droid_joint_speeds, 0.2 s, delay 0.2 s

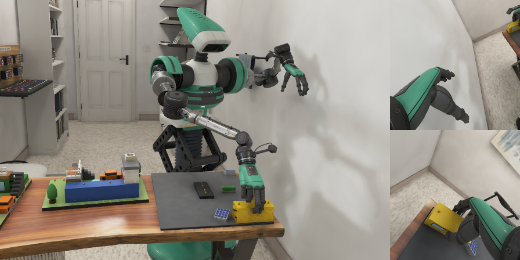R joints 80 23 -85 45 49 -55 60, 718 -238 818, -1 1 -100, 92 -40 -1, 49, tips 15 14 125, 24 77 126, 6 78 126, -10 40 66, -22 39 59. L joints -37 79 80 136 88 -90 36, 360 328 1126, 0 -1 -100, -100 1 0, 96, tips 15 12 123, 21 -106 124, 4 -106 125, -13 -107 122, -28 -104 102. Torso joints 252. Base. Camera 1434 -1003 1336, -79 56 -25, 57 82 5

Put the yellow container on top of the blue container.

[0.01, 0.01, 0.00, 0.03, 0.00, -0.02, 0.00, 0.68, 0.000, 0.011, -0.005, -0.001, -0.013, -0.004, 0.000, -0.007, -0.003, 0.000, 0.000, -0.008, 0.000, 0.000, 0.000, 0.00, 0.00, 0.00, 0.00, 0.00, 0.00, 0.00, 0.00, 0.000, 0.000, 0.000, 0.000, 0.000, 0.000, 0.000, 0.000, 0.000, 0.000, 0.000, 0.000, 0.000, 0.000, 0.000, 0.000, 0.000, 0.000, 0.00]
